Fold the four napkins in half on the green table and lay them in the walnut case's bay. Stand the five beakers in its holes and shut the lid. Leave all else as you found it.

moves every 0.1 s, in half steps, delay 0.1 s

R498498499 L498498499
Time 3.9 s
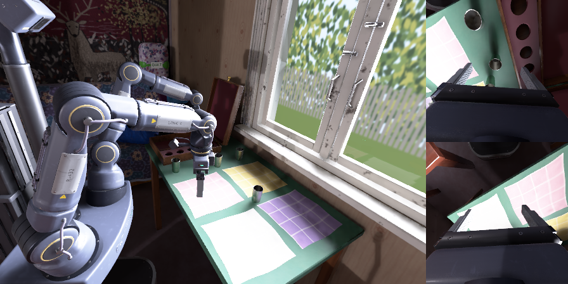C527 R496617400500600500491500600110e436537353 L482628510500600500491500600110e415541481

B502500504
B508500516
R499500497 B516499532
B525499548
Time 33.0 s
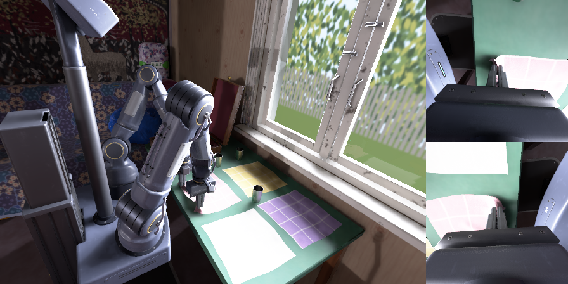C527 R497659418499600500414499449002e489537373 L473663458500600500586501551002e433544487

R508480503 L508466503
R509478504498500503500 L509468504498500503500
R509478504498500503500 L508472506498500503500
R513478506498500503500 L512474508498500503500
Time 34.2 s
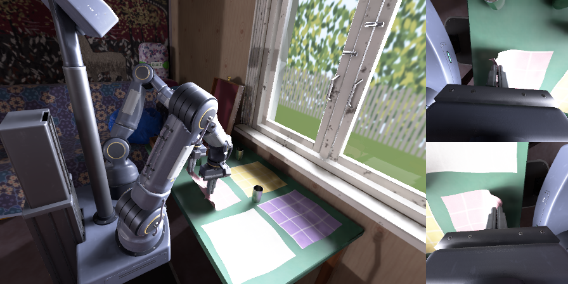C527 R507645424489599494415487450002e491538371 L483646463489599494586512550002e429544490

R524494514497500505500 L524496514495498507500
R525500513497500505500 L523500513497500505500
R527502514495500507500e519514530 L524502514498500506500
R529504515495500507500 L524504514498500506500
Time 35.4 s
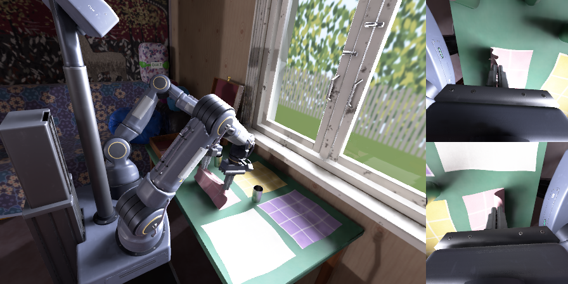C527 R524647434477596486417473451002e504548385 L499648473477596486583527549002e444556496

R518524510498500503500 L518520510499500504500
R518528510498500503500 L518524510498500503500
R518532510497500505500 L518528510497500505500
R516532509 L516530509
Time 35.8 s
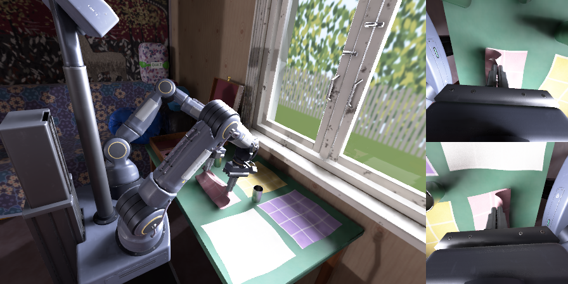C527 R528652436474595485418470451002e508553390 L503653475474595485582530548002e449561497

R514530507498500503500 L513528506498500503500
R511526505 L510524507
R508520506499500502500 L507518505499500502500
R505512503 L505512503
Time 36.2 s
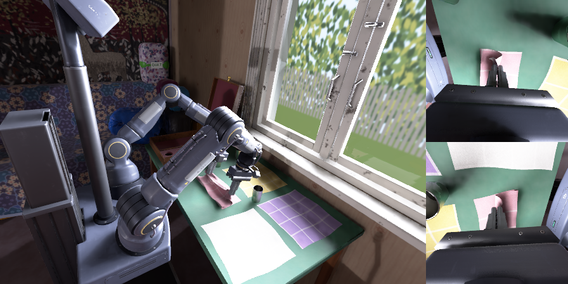C527 R531658438471594483419467452002e512558394 L506659477471594483581533548002e454566498

R502504501
hold
hold
hold
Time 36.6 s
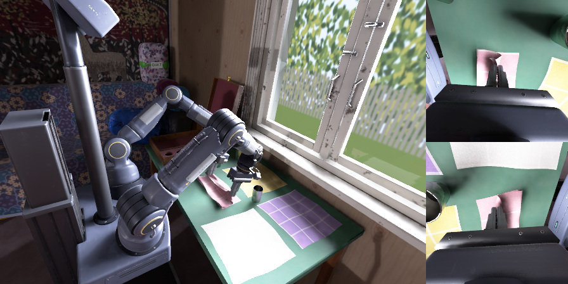C527 R532660438471594483419466452002e513560395 L506660477471594483581534548002e455568499

R498500499 L497500498
R498502499 L493502495
R497504498 L492502494
R497504498 L489504495
R497504498 L487504494
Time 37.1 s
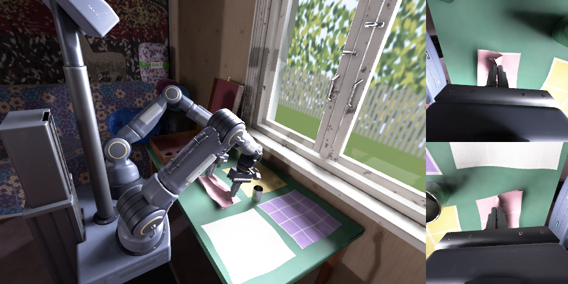C527 R531661438471594483419466452002e513560395 L506661477471594483581534548002e455567499

R498504499 L487504494
R498504499 L489502495
R498502499 L493502495
hold
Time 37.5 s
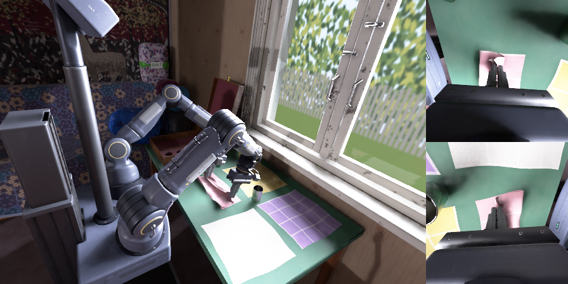C527 R531662438471594483419466452002e513560395 L503662475471594483581534548002e454567499

R498498499500500500510 L498500499499500502507
R498498499500500500508
hold
hold
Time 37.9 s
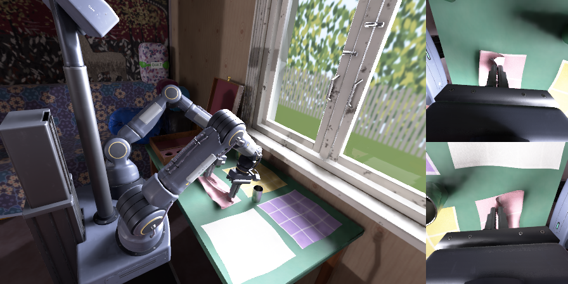C527 R531662438471594483419466452011e513560395 L503662475470594482581534548002e454567499

hold
R500498500
R500498500500500500518 L498496499501500498518
L500496500
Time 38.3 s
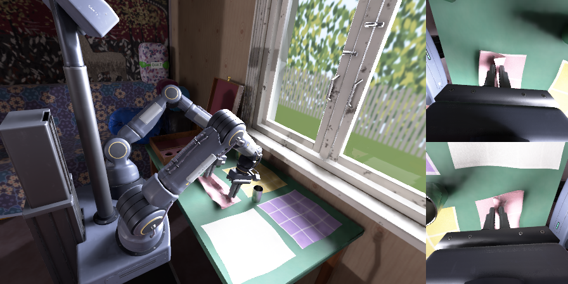C527 R531662438471594483419466452009e513560395 L503662475470594482581534548008e454567499

R500496500500500500527 L500496500500500500513
L500498500
L500498500
hold
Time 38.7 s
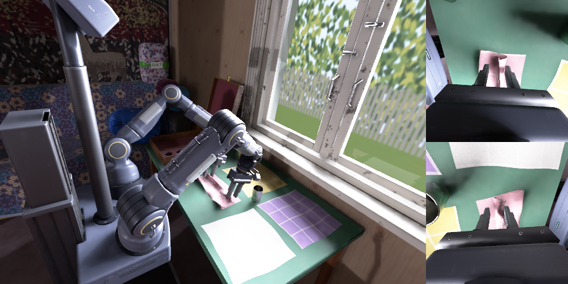C527 R532662438471594483419466452036e513561395 L504662476471594482581534548035e454567499

hold
hold
R497500498502500497500 L498500499502500497503
R494500498505500493507 L498500499506500492508
R491502496508500488500 L498502499509500487500
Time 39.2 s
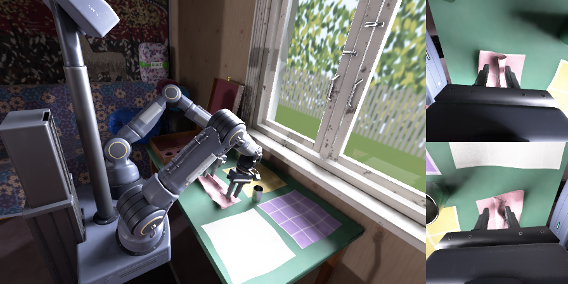C527 R531662438473595484418468452036e513559394 L504662476473595484582531548035e453566499

R490504493510500482512 L498504499510500482512
R488504492512500479500 L498504499512500479500
R489504495513500477500 L498504499513500477500
R491506496512500479500 L500506500512500479500
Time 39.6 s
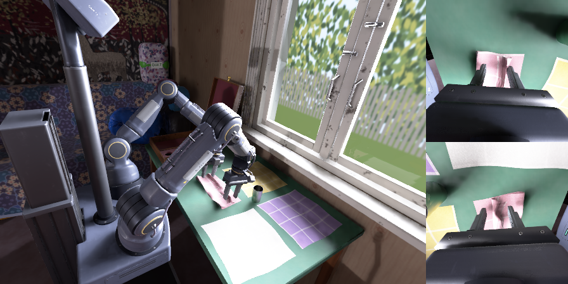C527 R529663437484598491415481450048e509555392 L504663476484598491585518550047e450562497

R493506495510500482500 L500506500510500482500
R498504499509500487500 L502504501507500486500
R502502501508500488503 L503502502506500487503
R505500503507500490500 L507502505506500492500
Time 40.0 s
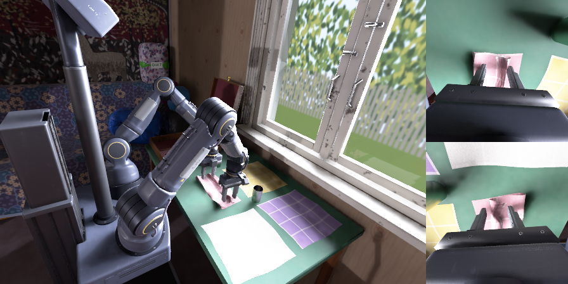C527 R529664437496600498414495449048e505550389 L504664476496600498586504551047e447558495

R505500503503500492500 L509502504505500493500
R508502503 L511502505
R509502504 L510500507
R513500506 L512498508
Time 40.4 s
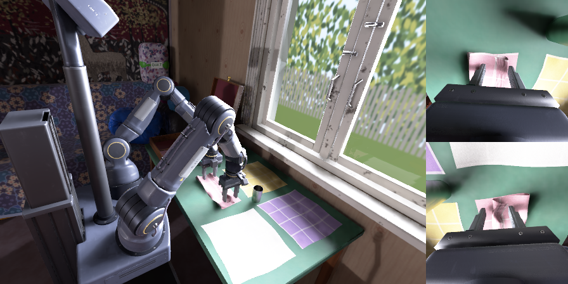C527 R530665438500600500414500449051e504550389 L506665477500600500586500551050e447557494

R514498507 L514498507
R514498507 L516500509
R516500509 L518500510
R517500511 L518498510
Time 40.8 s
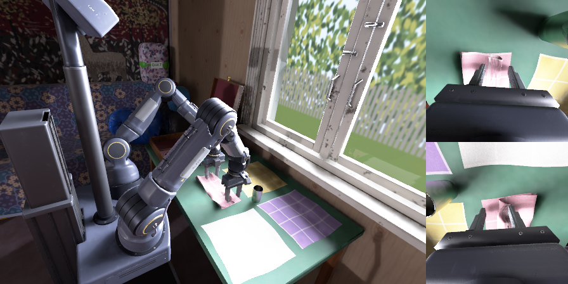C527 R534665440500600500414500449051e506551391 L510665479500600500586500551050e449559495

R519498511 L518498510
R519498511 L518500510
R519498511 L518500510
R519500511 L518498510
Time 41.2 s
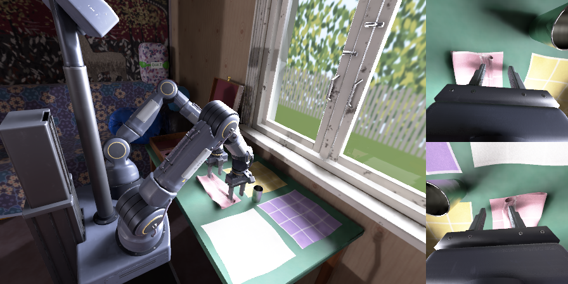C527 R538665442500600500414500449051e508554392 L514665482500600500586500551050e451561496

R518500510 L518498510
R517498511 L518498510
R517498511 L515498510
R516498509 L513498509
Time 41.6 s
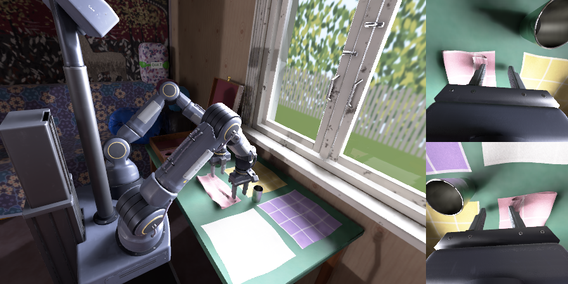C527 R542665445500600500414500449051e509555393 L517665484500600500586500551050e453563496

R513500506 L513500506
R511498505 L511500505
R510498507 L508498503
R507498505 L505498503
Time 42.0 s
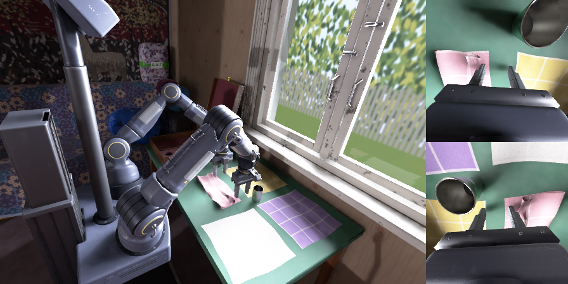C527 R545665446500600500414500449051e511557395 L520665485500600500586500551050e454564496

hold
L500498500
hold
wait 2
R497492498 L497494498
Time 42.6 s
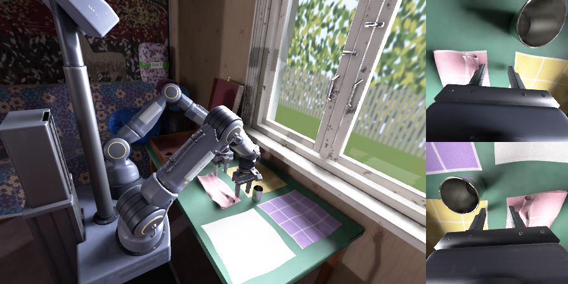C527 R545665447500600500414500449051e511558395 L521665486500600500586500551050e455565496

R493486495 L494488498
R490482493 L491484496
R484484491 L487486494
R476490486 L480492491
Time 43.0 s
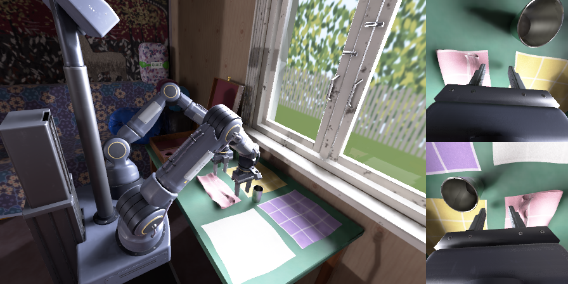C527 R544663446500600500414500449051e510556394 L520663485500600500586500551050e453563496

R468496483 L472496488
R459500479 L464498485
R455498477 L459500482
R457498478 L464500482
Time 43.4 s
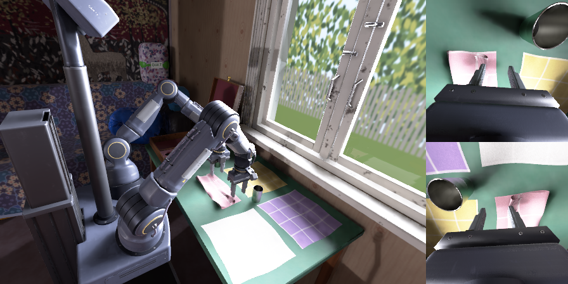C527 R538662443500600500414500449051e507553391 L515662483500600500586500551050e450560496

R466500482 L470500484
R476504489 L481502489
R487508494 L487506494
R492512497 L492510497
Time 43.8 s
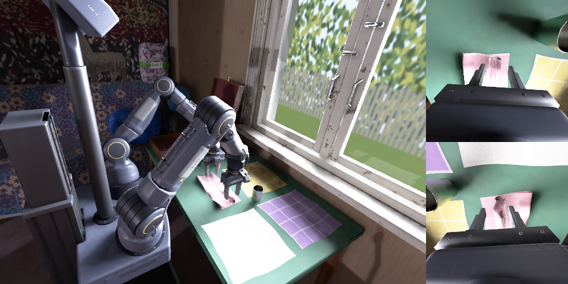C527 R531662439500600500414500449051e504549389 L509662480500600500586500551050e447557495

R492514497 L492512497
R494512498 L495510497
R497508498 L497508498
hold
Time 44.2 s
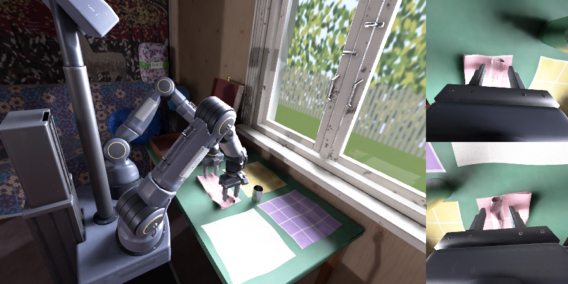C527 R530665439500600500414500449051e505550390 L508665479500600500586500551050e448558495

R503500499 L502500501
R505498503 L505498503
R508498506 L507498505
R510498507 L510498507
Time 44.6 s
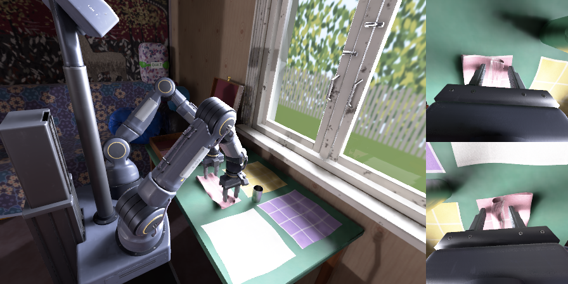C527 R531665439500600500414500449051e505551390 L508665480500600500586500551050e448558495

R513500506 L511498505
R514500507 L513498506
R514498507 L514498507
R513498509 L514500507
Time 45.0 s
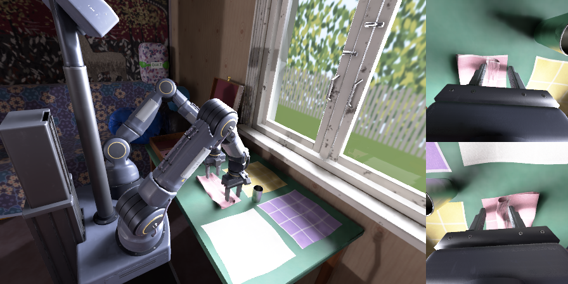C527 R533666440500600500414500449051e506552391 L510665481500600500586500551050e449559496

R513498509 L513500506
R513498506 L510498507
R509498504 L508498506
R505500503 L505498503
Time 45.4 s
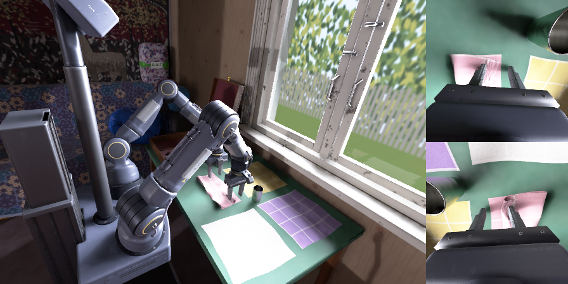C527 R536665442500600500414500449051e508553392 L513665483500600500586500551051e451561496

R503500502 L503500502
R502498501 L502498501
Re495500507
hold
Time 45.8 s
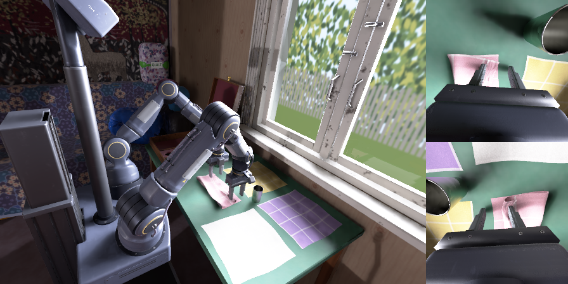C527 R538665443500600500414500449051e508554393 L514665483500600500586500551051e451562496

hold
hold
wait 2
R500498500 L500498500
R500496500 L500496500
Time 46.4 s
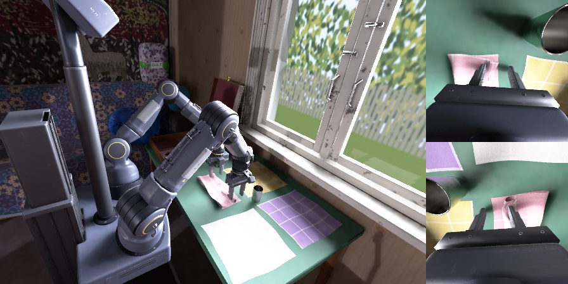C527 R538665443500600500414500449051e507554393 L515665484500600500586500551051e451562496

R502496501 L500494500
R502494501 L502492501
R502494501 L503492499
R504494501 L503492499
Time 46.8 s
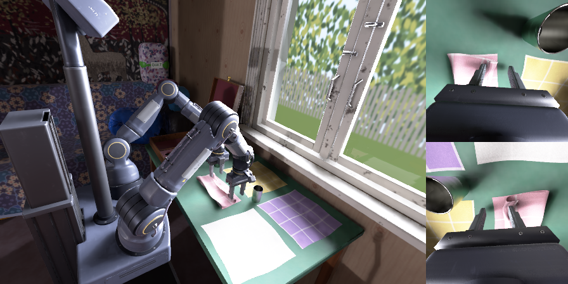C527 R538665443500600500414500449051e507554393 L515664484500600500586500551050e451561496

R504494501 L502492501
R503496502 L503492502
R503496502 L503492502
R505496503 L506492502
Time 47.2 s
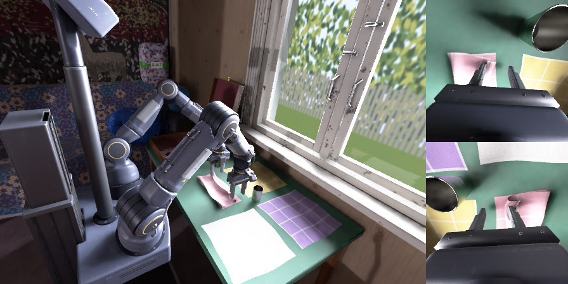C527 R539664444500600500414500449051e507554393 L516663484500600500586500551050e451561496

R505494503 L505492503
R505494503 L505492503
R504496501 L505492503
R504496501 L504494501
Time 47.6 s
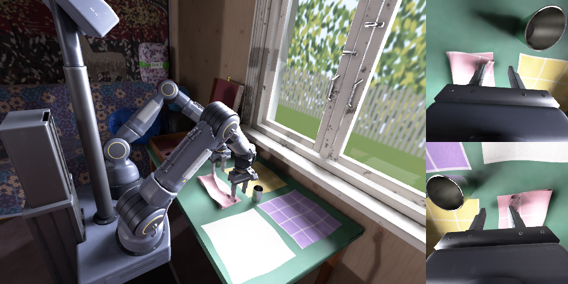C527 R540663445500600500414500449051e508554393 L517662485500600500586500551050e451561496

L503496499
hold
L500498500
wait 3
R497498498 L500498500
R495496497 L502498501
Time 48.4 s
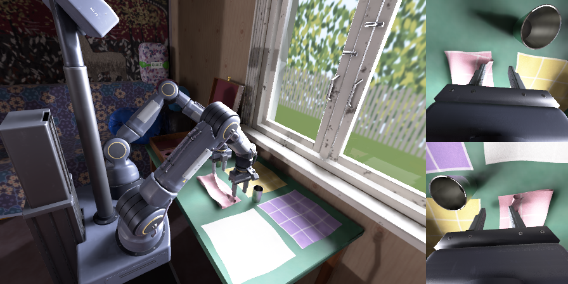C527 R541663445500600500414500449051e508555393 L518661485500600500586500551050e452562496

R492494494 L506498502
R490492490 L509500504
R488490489 L512500503
R486488488 L512500503
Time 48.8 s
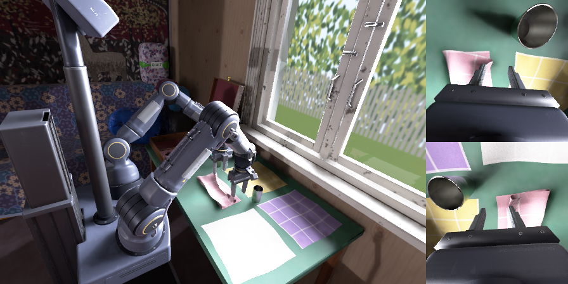C527 R540662444500600500414500449051e507553392 L519661486500600500586500551050e452562496

R485488487 L511500502
R486488485 L511498502
R486492488 L510500500
R488492489 L511500495
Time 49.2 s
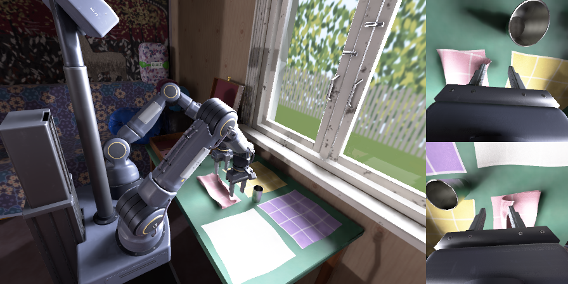C527 R537660441500600500414500449051e505551390 L522661487500600500586500551050e454564496

R490494490 L511502491
R490494490 L511502488
R491496492 L509502487
R491496492 L509502487
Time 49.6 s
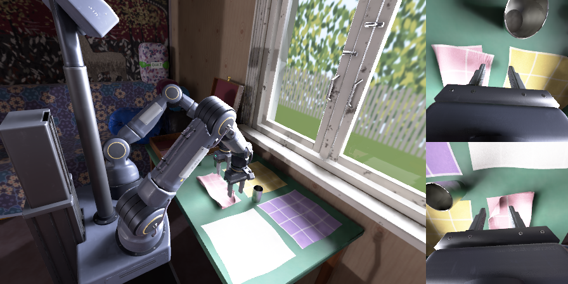C527 R535659439500600500414500449051e504549388 L524662485500600500586500551050e456565495

R491496492 L509502484
R490496493 L508502481
R490496493 L509500480
R490496493 L509500480
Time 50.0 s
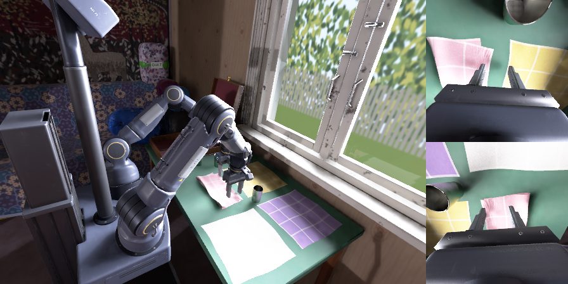C527 R534658438500600500414500449051e503548387 L527662482500600500586500551050e458566493

R493496493 L507498478
R495498494 L506498480
L505500486
R497498498 L504500491
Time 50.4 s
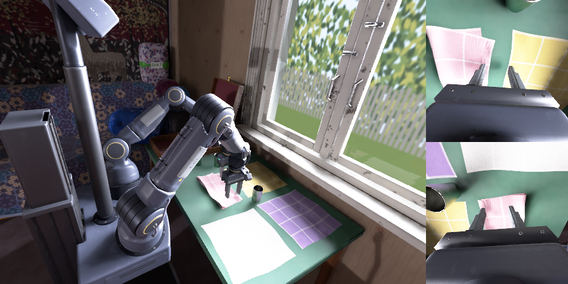C527 R532658437500600500414500449051e502547386 L529662478500600500586500551050e460567491

hold
L499498497
hold
hold
R497500498 L496494499
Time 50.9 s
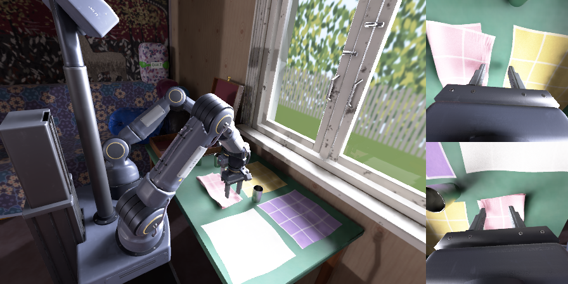C527 R532658437500600500414500449051e502547386 L529663477500600500586500551050e461567490

R494500498501500498500 L491488499
R492500497 L487482498501500498500
R488500497502500497497 L482478498501500498497
R486500495503500495497 L479478498501500498500
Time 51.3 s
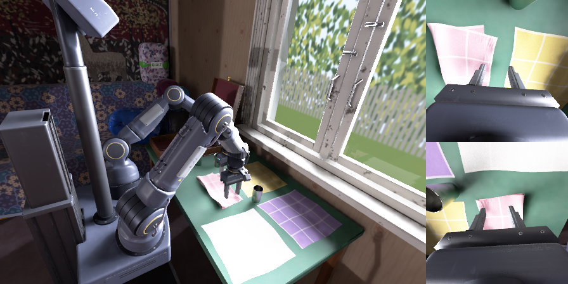C527 R531658436501600500414501449051e502547385 L528660477501600501586499551050e460565490

R482500495503500495500 L478484497501500498500
R482500495503500495500 L475492497e482488509
R480502494503500495497 L469498496502500497500
R478502493503500495500 L461500493503500495500
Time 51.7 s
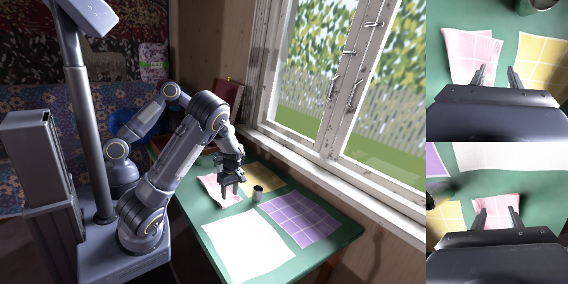C527 R528658435504600503414505449047e499545384 L523658476502600501586498551047e456562491

R477502491503500495500 L455502491503500495500
R477502491503500492500 L451502491503500492500
R477502491503500492500 L449504489503500492497
R477502494505500493500 L445504489505500493500
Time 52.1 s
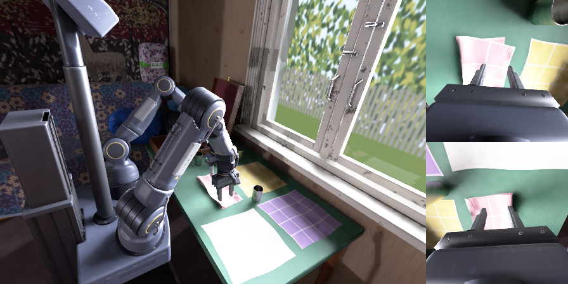C527 R523659434509599505414510449047e496543383 L514659474507600504586492551047e449556491

R480502494503500495497 L447504488505500493500
R480502494503500495500 L449502489505500493500
R480502494503500495500 L452502489505500493500
R485502494 L456502489503500495500
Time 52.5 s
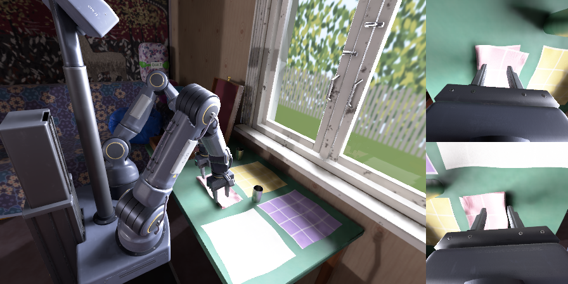C527 R519660432513599508415515450047e493541383 L503660472512599507585486550044e442550489

R488502497501500496500 L462504491503500495500
R491500496 L473502494
R492500497501500498500 L482500498501500498500
L491498499
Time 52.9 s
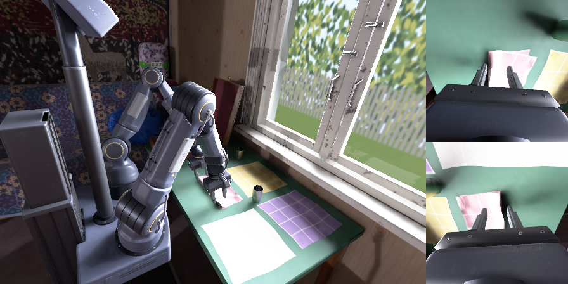C527 R517660432515599509415517450044e490540384 L497660471515599509585483550044e438546487

L497500498
hold
hold
R500500500 L498500499
R502504501499500502497 L498504499499500502497
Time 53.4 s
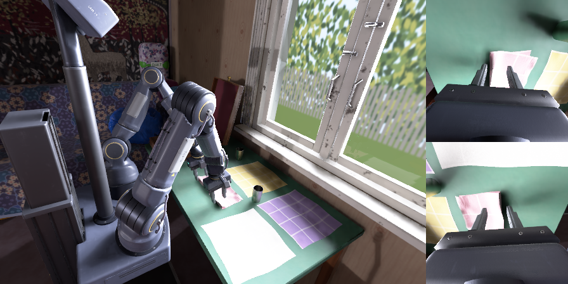C527 R517660432515598509415517450044e490540383 L496660471515598509585483550044e438546487

R502508501498500503500 L500508500498500503500
R504512501498500503500 L500512500498500503500
R504512501498500503500 L498512499
R503512502499500502497 L498512499499500502500
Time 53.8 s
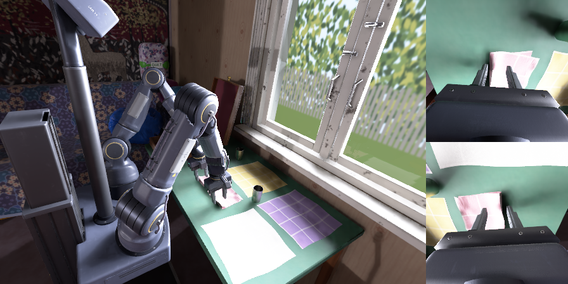C527 R518662432513599508415515450043e492541385 L496662471513599508585485550041e439547487

R502510501 L498512499
R500510500 L499510502
R498510499 L500508500
R498510499 L498508499
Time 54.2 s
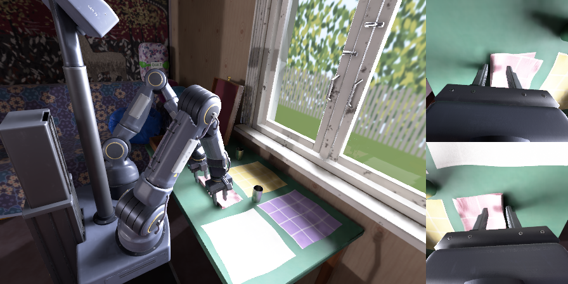C527 R519665432512599507415514450040e494542387 L496665471512599507585486550041e441549488

R500506500 L498508499
R500506500 L497506501
hold
hold
